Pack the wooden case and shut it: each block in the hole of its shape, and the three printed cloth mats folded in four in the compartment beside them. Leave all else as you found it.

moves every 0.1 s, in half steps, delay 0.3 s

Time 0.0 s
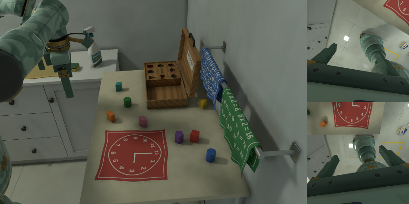C537 R432609420501600501528500404110e430556347 L386621482500600499528499404110e324579517

hold
R499500498
R496500501501500502500
R492498503503502505500 L499498498
R487498506509504509500e503500490
R481498508511506512500e502498486
R475496510513508515500e505500482
R470492513517512520500e508504480
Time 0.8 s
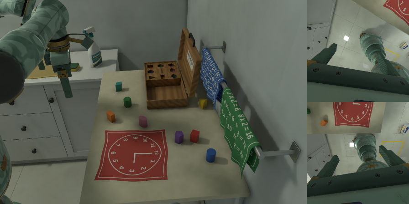C537 R431609420498600503527503404110e430557346 L386621482500600499528499404110e324579517

R465488517520514525500e507502475
R461484518521518529500e508502473
R458476520524522534500e510504469
R453466523525524539500e509504467
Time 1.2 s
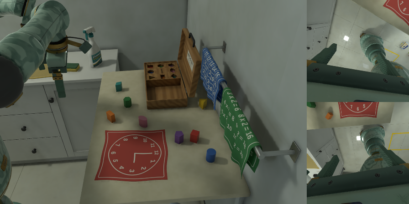C537 R425608423485598514518517403110e431557343 L386621482500600499528499404110e324579517

R454456525525528543500e509508464
R457446525526534550500e510508461
R460434526526538558500e510510459
R470420526524542562500e509510457
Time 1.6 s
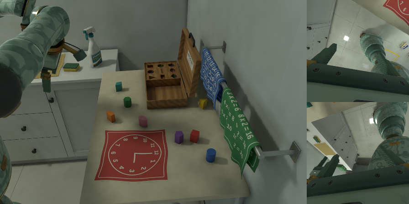C537 R416602428465587535494536407110e433557337 L386621482500600499528499404110e324579517

R483410524521546568500e508512455
R499404520520550574500e505512452
R520400515519552579500e504514451
R541398510515554585500e503514449
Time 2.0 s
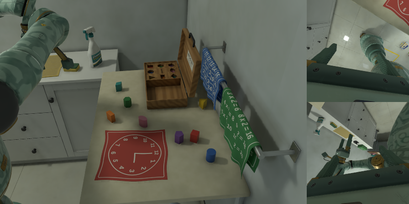C537 R408587434447558562451539422110e434559328 L386621482500600499528499404110e324579517

R564404501512556590500e502516447
R584416490511558592500e499516447
R600434479508558595500
R612454468505558597500
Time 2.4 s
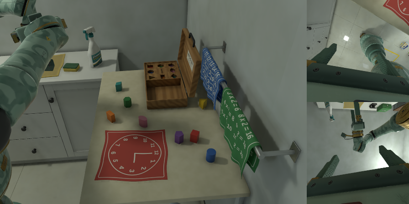C537 R414565437455518587411502454110e435561318 L386621482500600499528499404110e324579517

R618478456503558598500
R618506442502558597500e490518448
R610532430499556596500e489520449
R596558421496554596500e487520450
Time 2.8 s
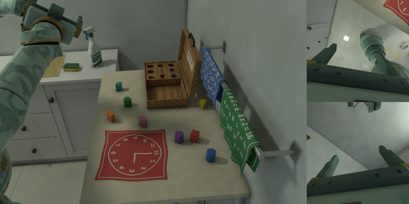C537 R437553431494494600422438492110e434564306 L386621482500600499528499404110e324579517

R577576414493554595500e485518452
R555590408491552592500e483516455
R533600404488550587500e481514455
R509604401483546580500e480514458
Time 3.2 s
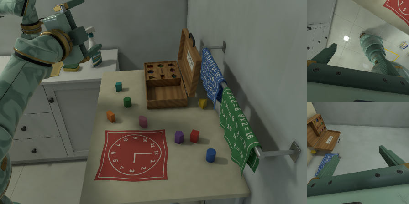C537 R460562416537508593485402514110e432568294 L386621482500600499528499404110e324579517

R487602402482544576500e478512459
R471598403479540571500e480512465
R458590405477536565500e480512468
R446580409475532559500e480512468
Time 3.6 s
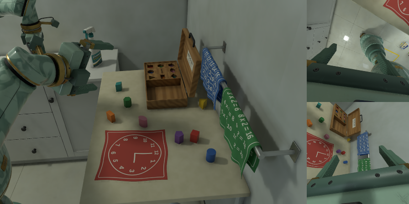C537 R465584394551545573552416516110e428571284 L386621482500600499528499404110e324579517

R439570413475528554500e482514471
R436558420476524549500e482510474
R437548424475520542500e482508478
R439538430476516536500e483508480
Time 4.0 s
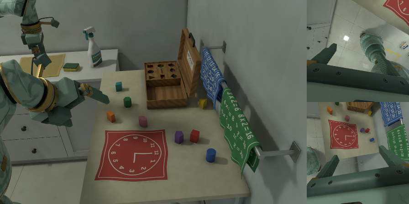C537 R455603374538577551587452507110e423575276 L386621482500600499528499404110e324579517

R443528440479514532500e486506483
R450522447481512528500e489506488
R455516453484508523500e489510488
R462512460485506518500
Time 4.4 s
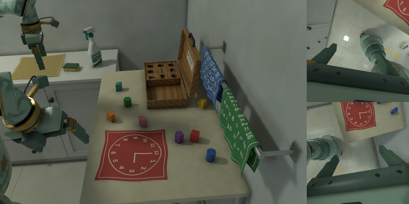C537 R442613358519593533598481499110e419577271 L386621482500600499528499404110e324579517

R471510469488504514500
R478506479491502511500
R485502486495502506500
R493500493
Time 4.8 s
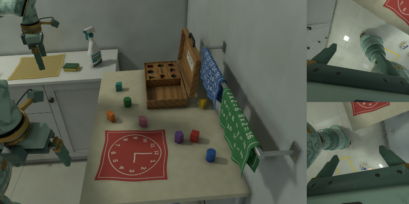C537 R433616348506598521600496494110e416579267 L386621482500600499528499404110e324579517

R496500498498500501500
R499500498
R500500500
hold
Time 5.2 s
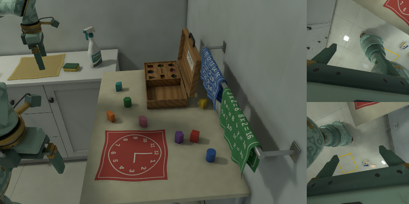C537 R430617345502598518600499493110e415579266 L386621482500600499528499404110e324579517

B501501499
B503505495
B507512488
B513520480
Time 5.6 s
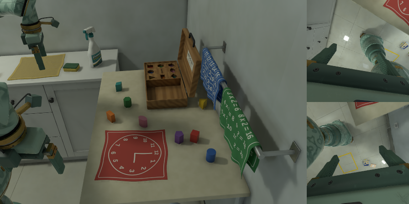C537 R430617345502599517600500493110e415579266 L386621482500600499528499404110e324579517

B518528473
B522534467
B525539462
B528543457
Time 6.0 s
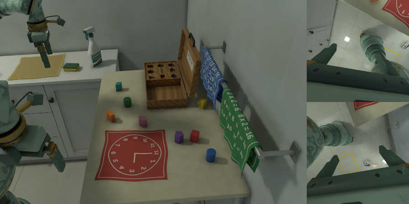C537 R431617348502598517599500488110e412579269 L392621487500600500524500403110e330579523

B530546454
B532548452
B533549452
B533548452
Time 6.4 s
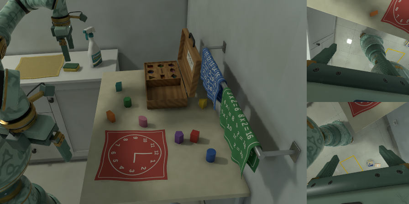C537 R433617357504598517597500476110e406579280 L412621500500600500512499401110e353579542

B531546454
B529544456
B526540461
B522534466
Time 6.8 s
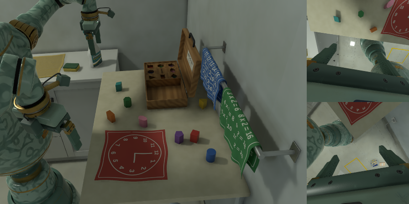C537 R438617368507599516593500462110e399579295 L438621512500600499497499400110e385579562

B518528472
B514522479
B509514486
B504506493
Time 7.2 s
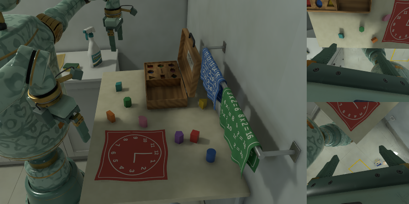C537 R442617375508599515588500452110e395579309 L459622518500600499486499401110e414579575

L496498498
hold
hold
hold
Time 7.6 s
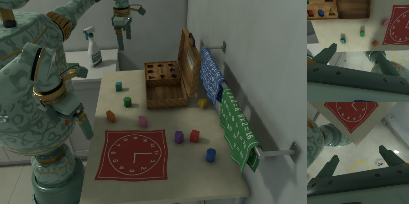C537 R444617377509599515586500449110e394579314 L466622520500600499482499402110e426579578

L500508507500498500500
L496518512500496500492
L495534521500492500500
L496548532499488498491
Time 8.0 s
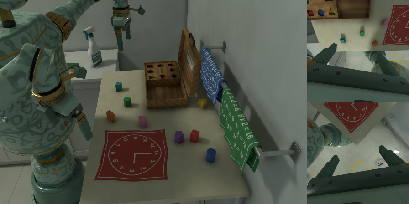C537 R443617377509599515586500449110e394579313 L465622520500600499482499402110e425579578

L494560541500486497500
Re498500501 L493568546500484497492e456568514
L493570546502484499500e449558514
L493572549502482499492e445548509
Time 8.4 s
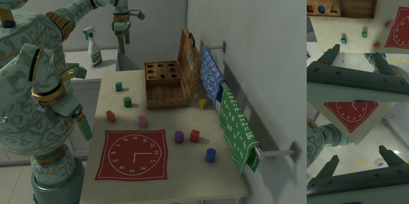C537 R443617377509598515586500449110e394579313 L464630525501600499489499401094e422588581

L495570548500482497500e441546507
L493570546500484497493e442536504
L489572544500484497500e447526501
L485572538500484497495e451514500
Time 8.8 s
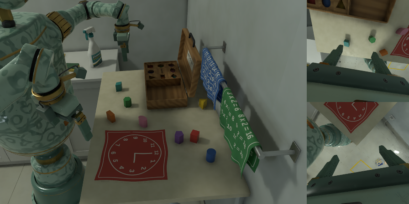C537 R443617377509598515586500449110e394579313 L463646536502600500503500400078e411601584

L477572531502486499500e454508501
L472574522502488499496e458500500
L465574513500488497500e461492500
L461572508500488497497e472478502
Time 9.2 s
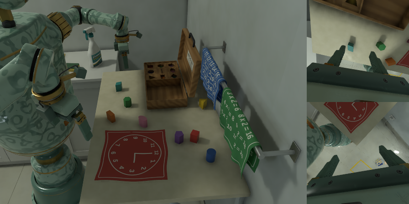C537 R443617377509598515586500449110e394579313 L460662545503600500515500401066e399607584

L463564506500490497500e484474502
L469554505500494497500e490478502
L475540503500496500500e497486502
L484524502500496500500e500494500
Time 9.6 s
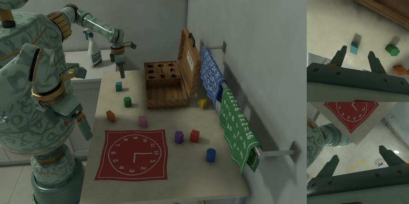C537 R443617377509598515586500449110e394579313 L452679548504600501524500403059e392605584

L494510502e500496500
Le500498500
hold
hold
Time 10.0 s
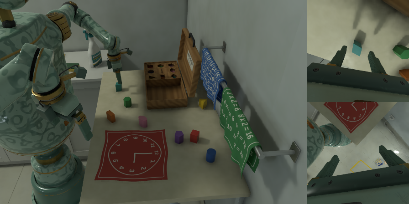C537 R443617377509598515586500449110e394579313 L447686548505600502527500404059e391602584

L499504498
L499512498e514492502
L498518501e517488503
L498522501e518492502
L497524502500498500500e518492502
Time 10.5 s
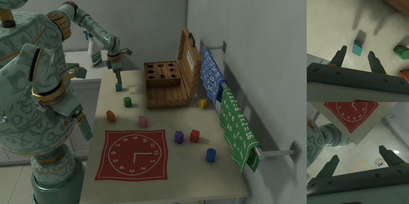C537 R443617377509599515586500449110e394579313 L447687548505600502527500404059e391602584

L496524501e520494501
L497520500e516496501
L500514500e516496501
hold
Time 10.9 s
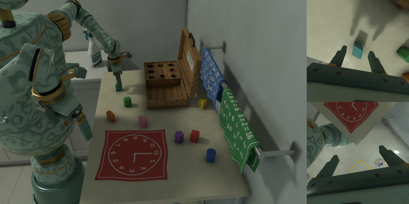C537 R443617377509598515586500449110e394579313 L447692549505600502527500404059e395600585

L500502500
hold
hold
L500498500500500500494
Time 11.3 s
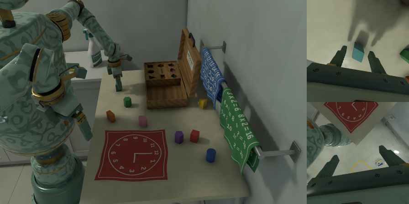C537 R443617377509599515586500449110e394579313 L447695549505600502528500404059e398599585

hold
L499500498500500500494
hold
L498498501500500500494
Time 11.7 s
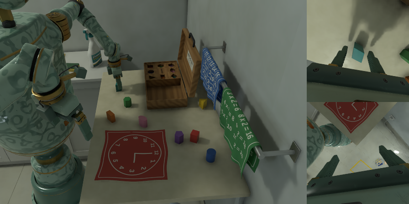C537 R443617377509599515586500449110e394579313 L447695549505600502528500404053e398599585

hold
L500500500500500500494
hold
L500500500500500500494
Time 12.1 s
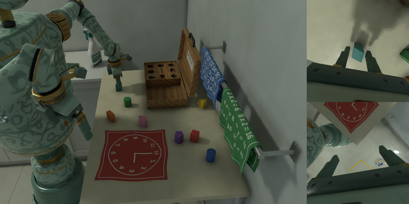C537 R443617377509599515586500449110e394579313 L446695549505600502528500404043e398599585

hold
L500498500500500500494
hold
L500500500500500500494
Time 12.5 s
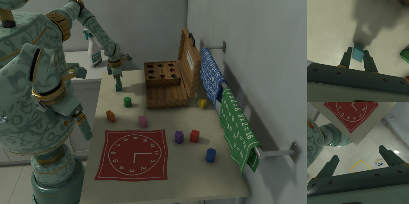C537 R443617377509599515586500449110e394579313 L447695549505600502528500404031e398599585

hold
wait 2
L500492500
L500484500
Re500500500 L503474500e490488500
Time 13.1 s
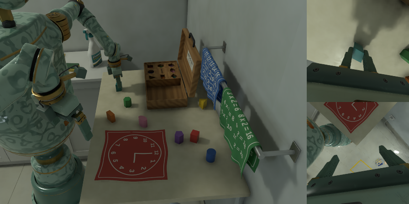C537 R443617377509599515586500449110e394579313 L447695549505600502528500404027e399599585

L508462501e486486500
L518448502
L531440503
L545442505500496500500
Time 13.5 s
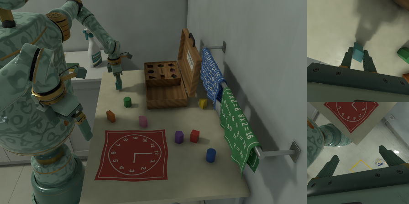C537 R443617377509599515586500449110e394579313 L447691549505600502528500404027e397598585

L559448507500490500500
L570462509500484500500
L579476511500478500500
L584488515500472500500
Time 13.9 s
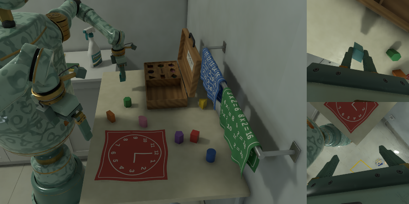C537 R443617377509598515586500449110e394579313 L455678550505600502530500405027e396596585

L586496518500470500500
L586500518502468499500
L589500518500468497500
L589498518500468497500
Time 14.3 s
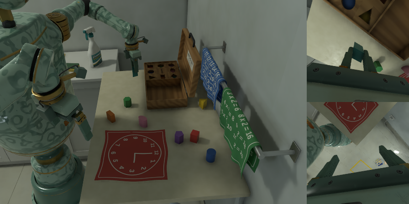C537 R443617377509599515586500449110e394579313 L473674553504600502547500412027e409596584

L588498517502468499500
L586500518502468499500e571496469
L586500518502468499500
L583502517502472499500
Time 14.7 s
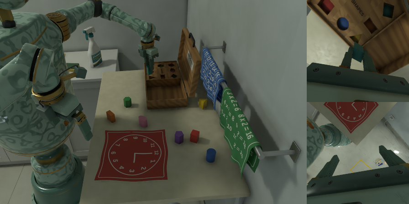C537 R443617377509599515586500449110e394579313 L492674557503600503567500426027e424597580

L574510514500478500500
L564516511500484497500
L555522508500492497500
L543524506502496499500
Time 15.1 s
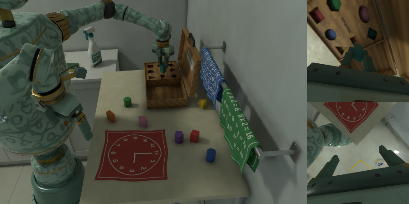C537 R443617377509599515586500449110e394579313 L511675561502600504582501442027e441597572

L532522504
L521518502
L514512502
hold
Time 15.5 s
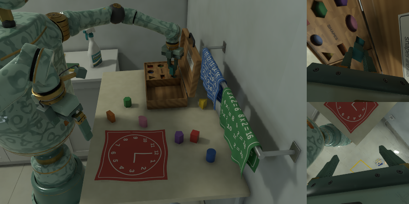C537 R443617377509599515586500449110e394579313 L522679562502600504585501448027e452601563

hold
hold
hold
hold
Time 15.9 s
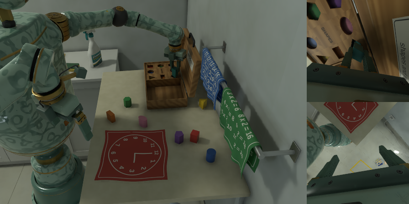C537 R443617377509599515586500449110e394579313 L524682563502600505585501448027e455603559

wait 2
L497500502
hold
L496504505497500500500
L496506508
L496508505
L497510502
L498514501
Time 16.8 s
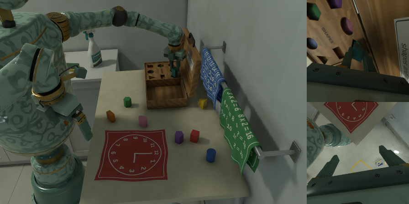C537 R443617377509599515586500449110e394579313 L524682563502600504585500447027e455603560

L500514500
L500512500
L499512498
L499512498
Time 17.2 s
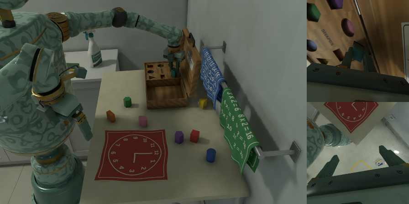C537 R443617377509599515586500449110e394579313 L523685564502600503585500447027e455604560

L500508500
hold
hold
L500506500500500500510
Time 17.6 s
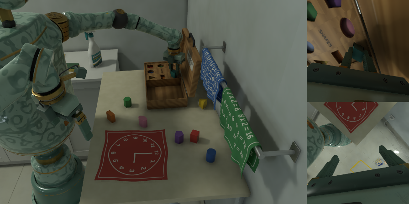C537 R443617377509598515586500449110e394579313 L523687564502600504585500448027e455606559

L498506501500500500509
hold
hold
hold
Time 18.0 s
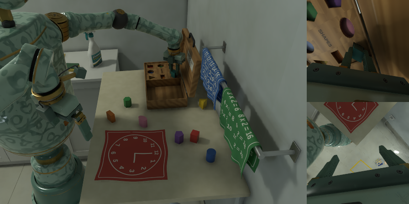C537 R443617377509598515586500449110e394579313 L523687564502600504585500448035e456606559

hold
L500498500
hold
hold
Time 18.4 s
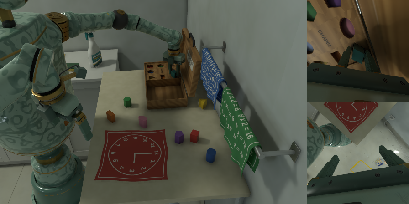C537 R443617377509599515586500449110e394579313 L523688564502600504585500447036e455606559

L500492500
L500484500
L496474498
L494466495
L485460486
L474456474
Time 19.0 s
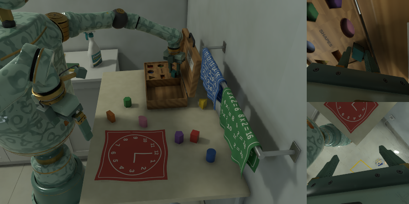C537 R443617377509599515586500449110e394579313 L523686564502600504585500447036e455605559

L466458463500502500500
L462466453500506500500e474474526
L462476449498514501500
L466486448500520503503
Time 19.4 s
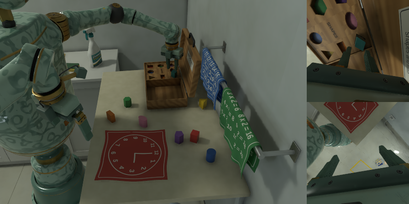C537 R443617377509599515586500449110e394579313 L520677560503600504585500447036e451601564

L472494449500526503500
L476500448498532501500
L479502449498534501500
L477502450500534503503
